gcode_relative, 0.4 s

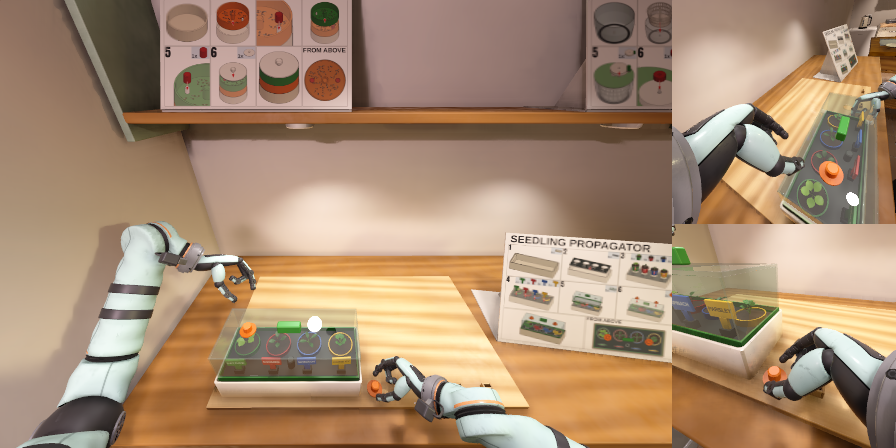R 371 -93 40, -1 71 -71, 100 0 0, 21, tips 13 16 105, 13 62 105, 5 36 62. L 480 213 210, -39 -46 -79, -79 62 3, 20, tips 13 -17 104, 12 -63 106, 5 -36 62. Base. Camera 121 1 596, 86 0 -50, 0 -100 0

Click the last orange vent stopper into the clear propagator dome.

T1 G91 G1 X-0.3 Y4.3 Z-4.4 A0.0 B0.0 C0.0 S20.8
T2 G91 G1 X66.9 Y13.7 Z4.2 A1.1 B2.6 C-0.4 S20.5
